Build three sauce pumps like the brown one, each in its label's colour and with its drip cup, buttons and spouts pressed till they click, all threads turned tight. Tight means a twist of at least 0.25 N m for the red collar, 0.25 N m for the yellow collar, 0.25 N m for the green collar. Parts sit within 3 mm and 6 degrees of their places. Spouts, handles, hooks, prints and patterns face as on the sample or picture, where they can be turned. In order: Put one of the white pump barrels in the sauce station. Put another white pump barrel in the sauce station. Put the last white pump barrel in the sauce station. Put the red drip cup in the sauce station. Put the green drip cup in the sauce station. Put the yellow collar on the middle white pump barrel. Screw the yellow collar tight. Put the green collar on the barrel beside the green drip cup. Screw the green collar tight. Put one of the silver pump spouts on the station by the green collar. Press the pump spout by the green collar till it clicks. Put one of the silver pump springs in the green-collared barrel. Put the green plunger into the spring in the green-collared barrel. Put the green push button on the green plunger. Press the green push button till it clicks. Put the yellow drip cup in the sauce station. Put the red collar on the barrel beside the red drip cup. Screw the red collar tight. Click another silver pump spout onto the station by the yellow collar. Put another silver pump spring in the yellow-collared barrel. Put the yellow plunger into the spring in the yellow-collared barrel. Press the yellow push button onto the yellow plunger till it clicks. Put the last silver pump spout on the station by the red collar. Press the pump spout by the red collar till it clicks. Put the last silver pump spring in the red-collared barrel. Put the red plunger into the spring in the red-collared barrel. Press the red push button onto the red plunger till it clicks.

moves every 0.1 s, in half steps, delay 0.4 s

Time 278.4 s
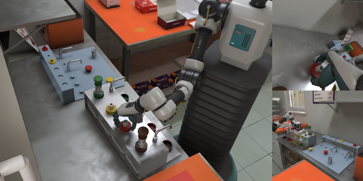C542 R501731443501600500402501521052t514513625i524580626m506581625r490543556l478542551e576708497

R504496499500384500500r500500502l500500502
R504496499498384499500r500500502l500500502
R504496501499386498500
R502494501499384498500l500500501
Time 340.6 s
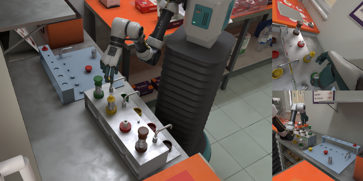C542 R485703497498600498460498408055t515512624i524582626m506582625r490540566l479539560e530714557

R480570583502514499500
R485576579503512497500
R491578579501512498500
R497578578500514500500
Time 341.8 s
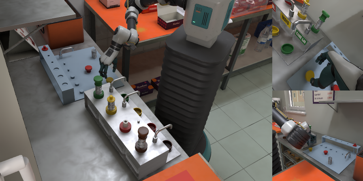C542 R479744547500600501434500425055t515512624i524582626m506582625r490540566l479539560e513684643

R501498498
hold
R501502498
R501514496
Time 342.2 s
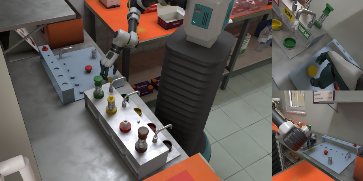C542 R479748549500600500435500424055t515512624i524582626m506582625r490540566l479539560e515686644

R500526494
R500530494
R501524496t500508500i500493500m500493500
R501514498t500512500i500488500m500488500
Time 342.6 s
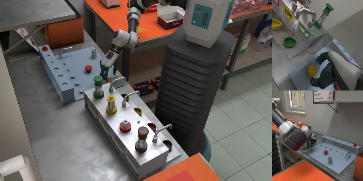C542 R479749549500600500435500424055t515512624i524582626m506582625r490540566l479539560e517688644

Rt500512500i500488500m500488500
Rt500503499i500498499m500498499
Rt501515497i499494498m500495498r500501498l500501498
Rt502527492i498488497m500489496r500500497l501500497
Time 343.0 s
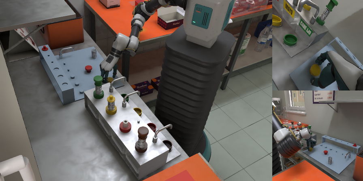C542 R479755548500600500435500424042t515518625i524575626m506575625r490540566l479539560e525697641

Rt503532489i498484496m499485495r500500497l501500497
Rr500500497l501501497
Rt503531489i498482495m499483494r500500497l501500498
Rr500500497l500500498
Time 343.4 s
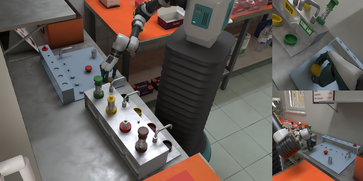C542 R479755548500600500435500424035t515523624i524572625m506573625r490540564l479539558e525697641

Rr500500497l500500498
hold
Rt502531489r499501498l500501498
hold
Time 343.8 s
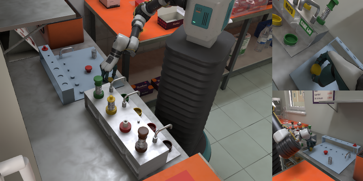C542 R479755548500600500435500424033t516524624i524572625m505572625r491540560l479539555e525697641

hold
Rr500501499l500501499
hold
R501500496
Rr500501499
R501500496
hold
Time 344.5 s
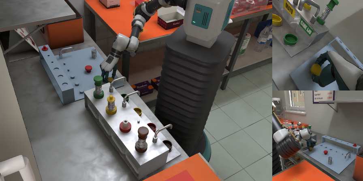C542 R479755548500600500435500424033t515523624i524572625m505572625r490541557l478541552e525697641

hold
R499496498
R500480494500498500500
R500458485
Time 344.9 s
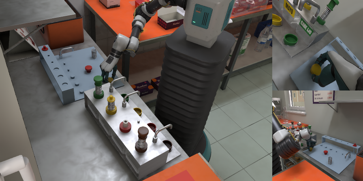C542 R479755548500600500435500424033t515523624i524572625m505572625r490542556l478541551e526698640

R501432466498494501500
R503416445500488500500
R502406429501484502500
R503406422501480502500
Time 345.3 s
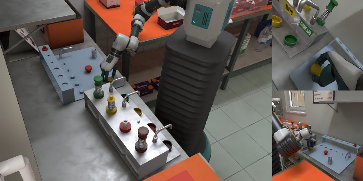C542 R479751547500600500436500423033t515523624i524572625m505572625r490542556l478541551e522695641

R504406418500478500500
R505408417500478500500
R508406419500476500500
R510408420500474500500
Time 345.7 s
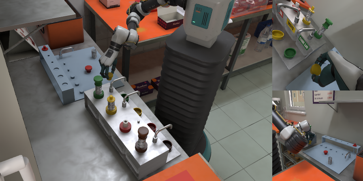C542 R479734535499600500444499417033t515523624i524572625m505572625r490542556l478541551e514697632

R507412417500476500500
R508420410499480498500
R504432399500486500500t501531489m501483494r500501499
R506448390501488502500
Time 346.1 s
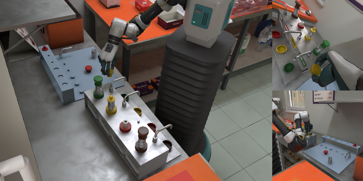C542 R481715519499600500459499409033t515523624i524572625m505572625r490542556l478541551e513710604

R509462385501490502500
R509472385500492500500
R509484387500492500500
R510494391500490500500
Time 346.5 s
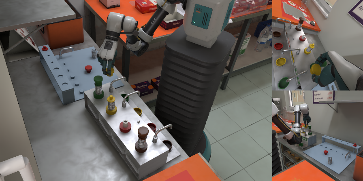C542 R482702499500600499470499405033t514523624i524572625m507572625r490543556l478541551e520712564

R509508414501488502500
R506518442499488502500
R502516472
Rt504532489
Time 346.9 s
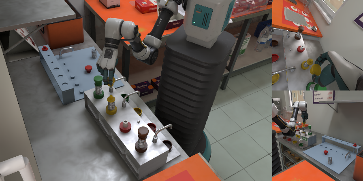C542 R484698475501600500477500403033t514523624i524571625m507572625r490543556l478541551e529703539

hold
hold
hold
hold
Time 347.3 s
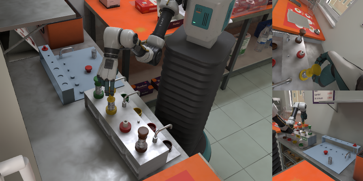C542 R484701467500600500482500402033t514523624i524571625m507572625r490543556l478541551e531701535

hold
R505496503
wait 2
R502496501
Rt505532489
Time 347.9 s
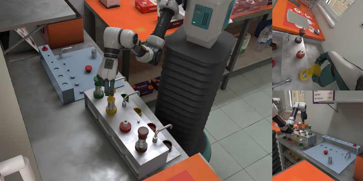C542 R484701468500600500482500402033t514523624i524571625m507572625r490543556l478541551e531701535

hold
R504498501
R505502503
R507506502
R505508503
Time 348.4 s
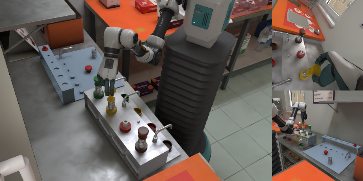C542 R484701468500600500482500402034t515523624i524572625m507572625r490543556l478541551e531701536

R504510501
R502512501502500499500
R502510501
R502510501
